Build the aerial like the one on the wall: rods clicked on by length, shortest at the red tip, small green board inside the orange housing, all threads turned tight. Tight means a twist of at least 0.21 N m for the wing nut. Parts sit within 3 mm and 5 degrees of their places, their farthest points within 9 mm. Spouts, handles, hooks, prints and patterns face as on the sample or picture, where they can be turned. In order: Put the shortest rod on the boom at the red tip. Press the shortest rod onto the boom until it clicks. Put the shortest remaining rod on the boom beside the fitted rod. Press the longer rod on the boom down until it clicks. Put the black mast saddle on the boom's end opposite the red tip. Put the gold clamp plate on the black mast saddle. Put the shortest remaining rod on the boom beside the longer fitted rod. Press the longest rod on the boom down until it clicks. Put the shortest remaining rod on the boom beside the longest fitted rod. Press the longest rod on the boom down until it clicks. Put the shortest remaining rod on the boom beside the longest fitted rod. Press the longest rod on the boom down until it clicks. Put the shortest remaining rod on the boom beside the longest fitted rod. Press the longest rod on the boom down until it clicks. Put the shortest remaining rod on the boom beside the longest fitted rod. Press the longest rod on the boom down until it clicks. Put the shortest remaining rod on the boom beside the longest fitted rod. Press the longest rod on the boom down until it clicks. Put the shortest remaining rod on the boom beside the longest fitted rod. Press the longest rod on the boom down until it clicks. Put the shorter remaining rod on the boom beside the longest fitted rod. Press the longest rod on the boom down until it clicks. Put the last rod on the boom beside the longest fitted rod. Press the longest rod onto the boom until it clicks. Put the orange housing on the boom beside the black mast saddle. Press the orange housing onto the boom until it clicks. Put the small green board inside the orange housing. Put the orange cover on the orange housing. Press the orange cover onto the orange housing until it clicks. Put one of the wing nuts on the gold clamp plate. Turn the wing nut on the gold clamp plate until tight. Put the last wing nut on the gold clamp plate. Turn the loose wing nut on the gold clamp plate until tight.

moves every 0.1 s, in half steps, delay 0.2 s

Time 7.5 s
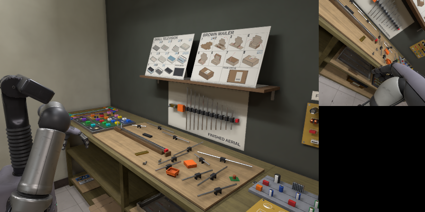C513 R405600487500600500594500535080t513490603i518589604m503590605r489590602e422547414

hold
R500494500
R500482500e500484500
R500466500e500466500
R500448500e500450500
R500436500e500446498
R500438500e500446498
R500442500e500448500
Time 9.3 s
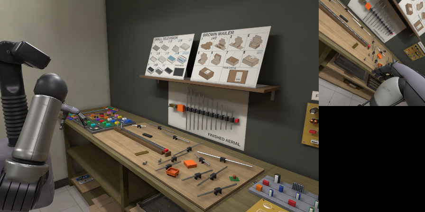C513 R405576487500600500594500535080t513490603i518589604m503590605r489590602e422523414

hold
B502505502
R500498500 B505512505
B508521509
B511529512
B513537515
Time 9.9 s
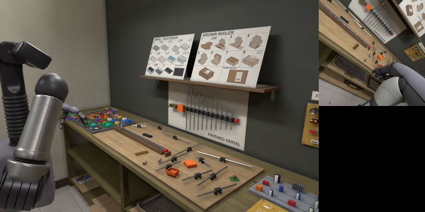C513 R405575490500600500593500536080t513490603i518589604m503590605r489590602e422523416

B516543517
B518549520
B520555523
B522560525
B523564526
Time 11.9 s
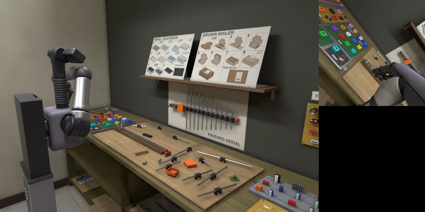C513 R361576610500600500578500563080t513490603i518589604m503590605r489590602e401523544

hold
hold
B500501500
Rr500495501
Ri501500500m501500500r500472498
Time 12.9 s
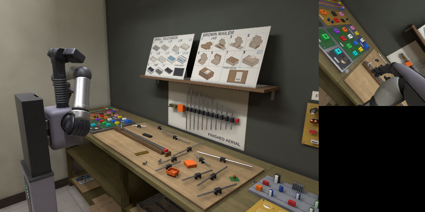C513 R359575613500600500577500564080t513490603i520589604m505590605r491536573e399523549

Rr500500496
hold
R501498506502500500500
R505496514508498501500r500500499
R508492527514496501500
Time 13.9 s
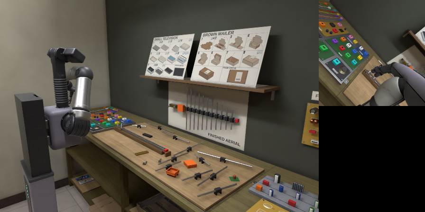C513 R361573621499599513575493566080t513489603i520589604m505590605r491534556e401523550

R516460584548480504500e535508511
R514454586550476505500e539510512
R512450585552472505500e543514512
R509450579554466503500e545518512
R503448573552462501500e547520512
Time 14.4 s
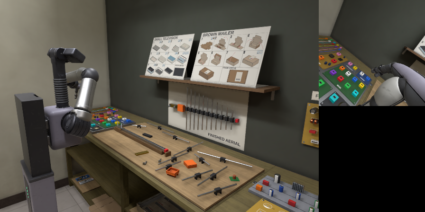C513 R364565639491589544566472570080t513489603i520589604m505590605r491534556e408525552

R496452564550456499500e549522514
R489458551549452494500e551526515
R486470539545446492500e553530515
R482484524539442488500e555534513
R481494514533442487500e553536513
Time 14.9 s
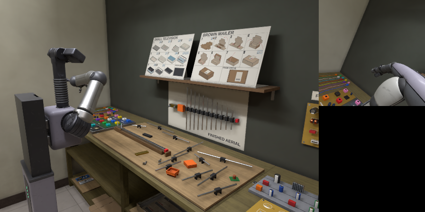C513 R363554655473568568543445571080t513489603i520589604m505590605r491534556e418530555

R487496509529442491500e551534511
R499496508520446496500e548532506
R516504505510450499500e544530502
R532522505496458496500e542530500
R548546504485464489500e540530500
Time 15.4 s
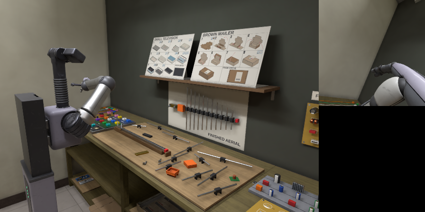C513 R360552658448555565509428568080t513489603i520589604m505590605r491534556e429537557

R564566504476474482500
R580588505468482475500e536528497
R596602505461494470500e534528497
R610608504457504468500e532528497
R626612505455516466500e531526495
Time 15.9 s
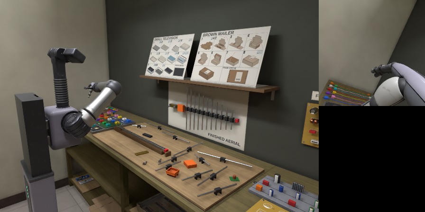C513 R373565658442569544486439578080t513489603i520589604m505590605r491534556e437543557

R636610502455526464500e527524494
R645604499457532464500e525524494
R645594495461538466500e523522494
R643582493465540469500e518520496
R637570490471542469500e516518495
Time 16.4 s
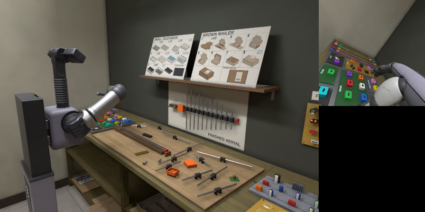C513 R402590658467591523488471595080t513489603i520589604m505590605r491534556e444549556

R626558487474540472500e514518497
R612546484480538474500e512514497
R598536485484534478500e510512497
R580528485488528481500e508510497
R561520490491522485500e506508499
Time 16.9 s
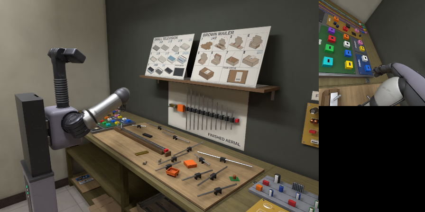C513 R431604655491599510513492599080t513489603i520589604m505590605r491534556e448554555

R541512492495516489500e504506498
R523506494
hold
hold
hold
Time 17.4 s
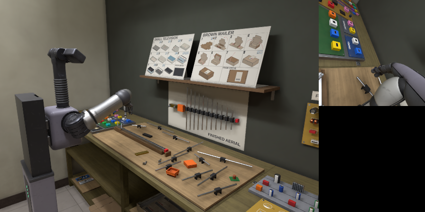C513 R442608653501600505526495596080t513489603i520589604m505590605r491534556e450555554

hold
hold
R496498500
R496496500
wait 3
R519500516500502500500t500503501i500495501m500497500
R541504534t500511501i500486501m500488500
R567514556t500512501i500486501m500488500
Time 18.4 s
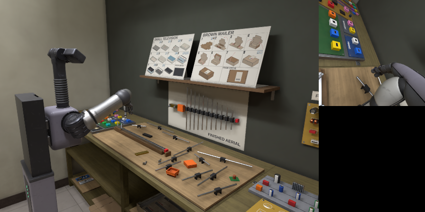C513 R442607653501600505526495596080t513489603i520589604m505590605r491534556e450555554

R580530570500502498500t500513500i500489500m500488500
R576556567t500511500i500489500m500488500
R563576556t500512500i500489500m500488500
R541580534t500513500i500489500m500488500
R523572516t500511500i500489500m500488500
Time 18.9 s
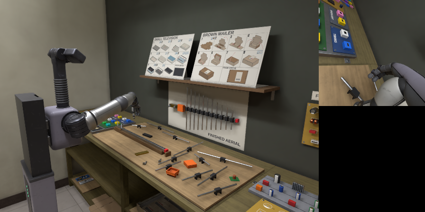C513 R457614665501600504527496596050t513507605i520569606m505571605r491534556e445566564

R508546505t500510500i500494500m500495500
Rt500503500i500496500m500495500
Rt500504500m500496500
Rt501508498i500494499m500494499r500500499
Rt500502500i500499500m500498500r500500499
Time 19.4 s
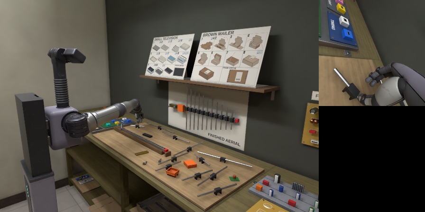C513 R461626668502600505528495596024t513521605i520557606m505558605r491534556e439578571

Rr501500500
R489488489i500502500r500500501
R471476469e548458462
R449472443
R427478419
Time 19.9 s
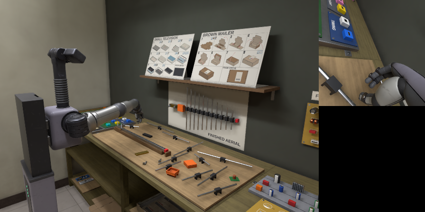C513 R460625668502600505528495596019t513523605i520555605m505555605r492534556e440577570

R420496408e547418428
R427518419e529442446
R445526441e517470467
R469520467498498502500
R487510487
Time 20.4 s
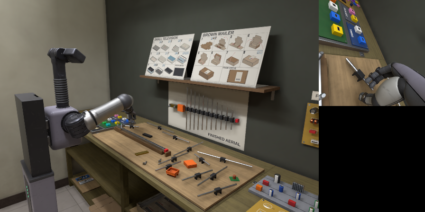C513 R446623652502600505528494596020t513523605i520555605m505555605r491534556e451561556

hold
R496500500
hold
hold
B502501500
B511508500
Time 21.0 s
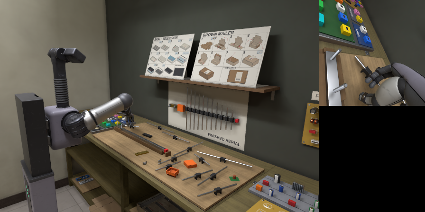C513 R444625649502600505527495596020t513523605i520555605m505555605r491534556e452560554

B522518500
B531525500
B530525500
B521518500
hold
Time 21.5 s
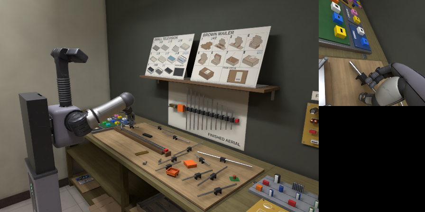C513 R445625655502600505527495596020t513523605i520555605m505555605r491534556e454560564

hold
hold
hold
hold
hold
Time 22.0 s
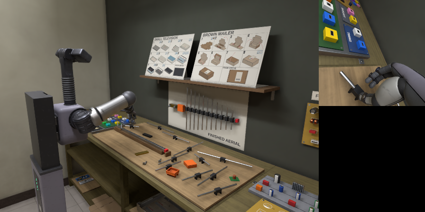C513 R447625665502600505527495596020t513523605i520556605m505555605r491534556e456560570

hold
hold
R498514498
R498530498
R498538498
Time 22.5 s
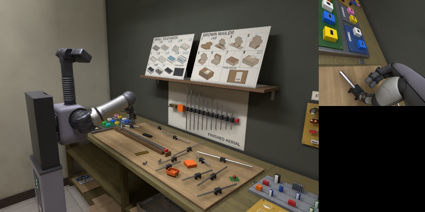C513 R447625665501600505527495596020t513523605i520556605m505555605r491534556e456560571

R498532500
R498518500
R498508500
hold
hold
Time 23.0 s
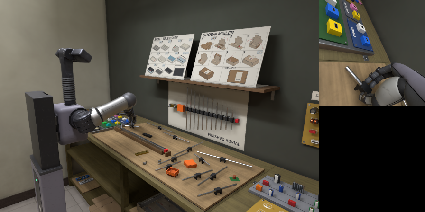C513 R447632665502600504527495596020t513523605i520556605m505555605r491534556e455562572

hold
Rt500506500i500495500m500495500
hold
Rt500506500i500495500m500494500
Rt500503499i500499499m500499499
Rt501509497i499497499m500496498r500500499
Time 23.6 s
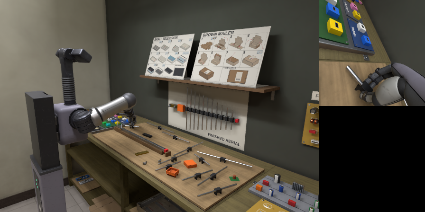C513 R447632665502600504527495596013t513526605i520552606m505552606r491534556e455562572

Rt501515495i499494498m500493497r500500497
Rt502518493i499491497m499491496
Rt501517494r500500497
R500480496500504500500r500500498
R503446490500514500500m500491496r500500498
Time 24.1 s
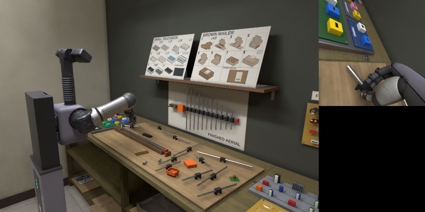C513 R447632665502600504527495596011t513528604i520552605m505551605r491534553e455562572

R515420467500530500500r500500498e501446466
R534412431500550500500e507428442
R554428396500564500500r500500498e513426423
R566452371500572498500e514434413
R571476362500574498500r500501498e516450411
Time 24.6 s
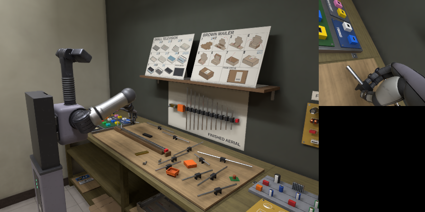C513 R451620658502600504546495589011t513528604i520551605m505551605r491534550e456555567

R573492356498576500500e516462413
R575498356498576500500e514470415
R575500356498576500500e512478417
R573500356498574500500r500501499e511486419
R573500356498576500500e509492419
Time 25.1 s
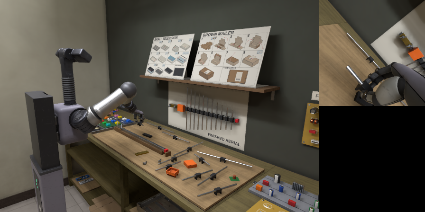C513 R466615628504600503586495551011t513528604i520551605m505551605r491535548e459544548

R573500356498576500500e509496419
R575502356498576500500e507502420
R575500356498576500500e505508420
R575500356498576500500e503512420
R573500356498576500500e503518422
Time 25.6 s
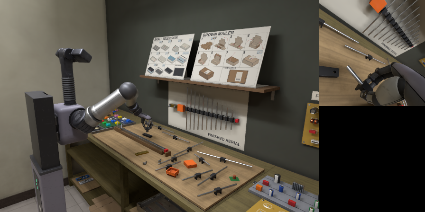C513 R483615597505600500600495498011t513528604i520551605m505551605r491536547e461542530

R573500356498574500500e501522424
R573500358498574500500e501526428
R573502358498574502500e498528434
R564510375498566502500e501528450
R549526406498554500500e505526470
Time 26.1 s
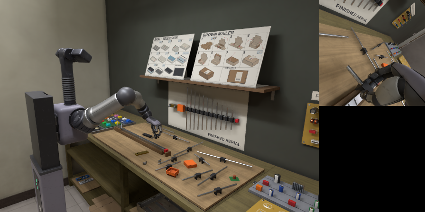C513 R499615566504600498584496446011t513528604i520551605m505551605r491536547e462546512

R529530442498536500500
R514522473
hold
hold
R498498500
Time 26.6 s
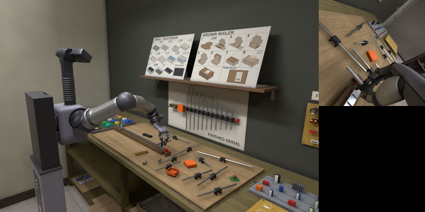C513 R507620550502600496563496422011t513528604i520551605m505551605r491536547e462551505

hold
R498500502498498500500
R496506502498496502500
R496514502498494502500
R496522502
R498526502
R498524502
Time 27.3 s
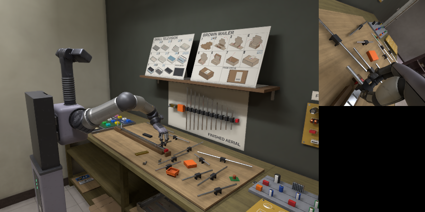C513 R507621550502600495564495424011t513528604i520551605m505551605r491536547e463551506

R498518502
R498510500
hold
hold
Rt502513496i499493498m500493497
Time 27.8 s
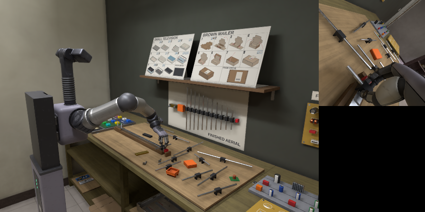C513 R507626550502600495565495424011t513528604i520551605m505551605r491536547e464552507

R500498500t500504499i500498499m500498499
Rt500499500i500501500m500501500
R498494502t500498500i500502500m500502500
R498484502498500498500t500497500i500503500m500503500
R498474502496500496500i500503500m500503500
R498472500495500491500i500502500
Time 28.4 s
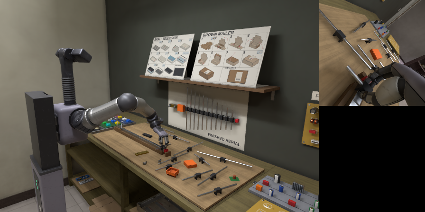C513 R507626550502600495565495424014t513526605i520553605m506553605r491536547e464552507

R500478496495500491500r500499504
R505488486495500491500e497502490
R510496477495500493500r500499505e497508484
R510504479r500499504
R505510486r500499504
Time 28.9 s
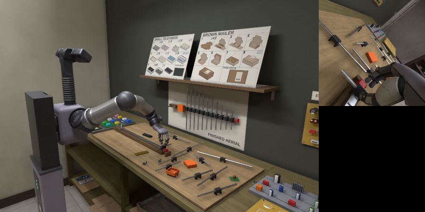C513 R508621550506599492565490424019t513524605i520555605m506556606r492535550e462550507

R500516496
R498520500
R498528502t500499500
R500534500
R500534498t500496501
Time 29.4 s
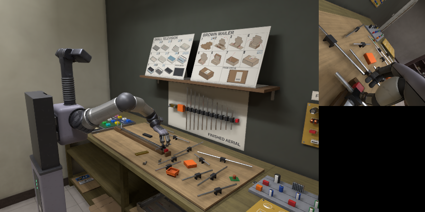C513 R509622547509599491564488425018t513525604i520555605m506556606r492533555e463551505

R502532496
Rt500492502
Rt499491503
Rt499490503
R505524494t499489503
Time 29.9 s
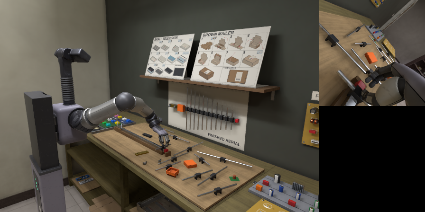C513 R508623548509599492565488425014t513528602i520555605m506556606r492533555e463552506

R505498494t499488503
R511464491498492502500t499487504e488494479
R534436483498470502500t499487503e477500448
R557416471500446502500t500495501
R584432457502430502500t500505499
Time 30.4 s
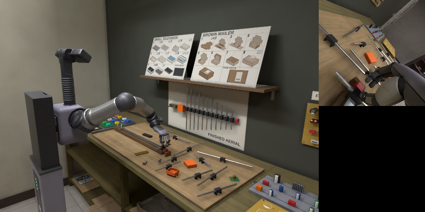C513 R509622547508599492565489425022t513521605i520555605m506556606r492533555e462551504

R605460449502422502500t500507498e478584406
R620484445502420502500e491614423
R622498443500420502500t500503499e497610445
R622506439500420504500e504580476
R618516440500420504500
